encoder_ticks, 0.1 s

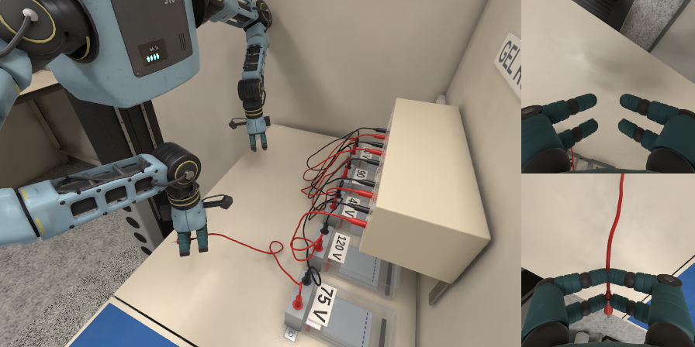R joints 22 63 -70 134 41 -80 126, 250 -196 87, 1 0 -100, 56 -83 1, 0, tips 19 -5 106, 19 4 106, -19 9 106, -19 -9 106. L joints 29 77 -91 136 24 -61 15, 218 248 58, 14 -1 -99, -44 90 -7, 24, tips 19 20 109, 19 -20 109, -19 -20 109, -19 21 109. Torso joints 884. Base. Camera 533 -472 580, -31 71 -63, 92 39 -2
2304,2761,1254,3568,2509,1133,3479,0,19,-5,106,19,4,106,-19,9,106,-19,-9,106,2378,2925,1011,3600,2317,1359,2216,24,19,20,109,19,-20,109,-19,-20,109,-19,21,109,884,0,0,2048

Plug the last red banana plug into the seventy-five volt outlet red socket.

2304,2760,1254,3570,2508,1131,3481,0,19,8,94,19,-15,85,-19,-11,85,-19,12,84,2377,2928,1010,3601,2315,1361,2217,24,19,21,109,19,-20,110,-19,-21,109,-19,21,110,884,37,-6,2102
